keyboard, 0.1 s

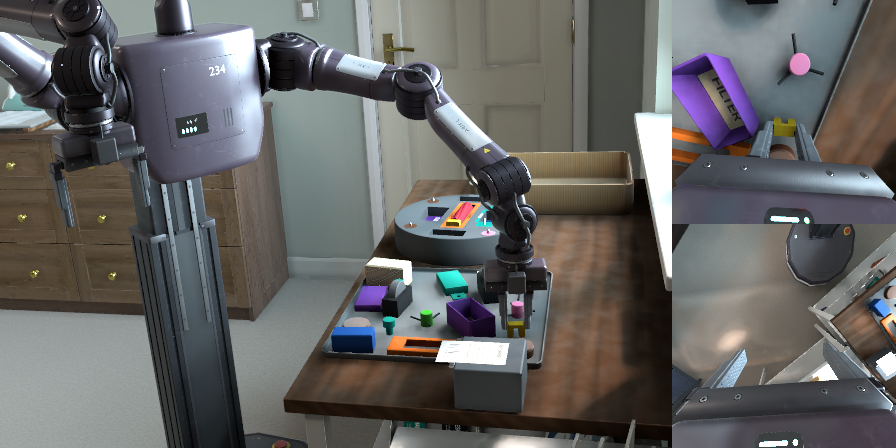R -380 378 1243, 0 100 0, 81 0 59, 110. L 276 744 1486, 0 100 0, 99 0 -11, 31. Base. Camera 778, -3 33 94, 100 9 0

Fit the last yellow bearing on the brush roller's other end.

L> r3 x31
